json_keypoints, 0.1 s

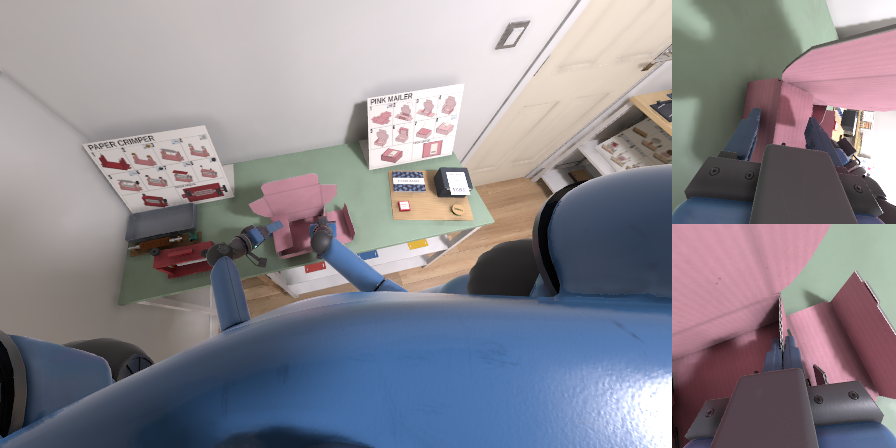R 498 -56 837, 66 -12 -74, -16 -99 1, 6. L 488 134 884, 52 -63 -57, 1 -67 74, 62. Base. Camera 90 -14 1668, 42 -10 -90, -22 -97 0
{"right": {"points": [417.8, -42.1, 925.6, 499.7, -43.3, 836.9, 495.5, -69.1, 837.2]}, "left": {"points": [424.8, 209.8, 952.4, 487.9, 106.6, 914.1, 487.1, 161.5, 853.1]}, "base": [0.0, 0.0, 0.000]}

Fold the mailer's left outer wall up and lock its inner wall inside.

{"right": {"points": [417.8, -41.9, 924.6, 498.9, -45.0, 835.6, 495.8, -64.8, 835.7]}, "left": {"points": [425.0, 209.7, 951.5, 487.8, 106.4, 913.1, 487.1, 161.2, 852.1]}, "base": [0.0, -0.1, 0.000]}
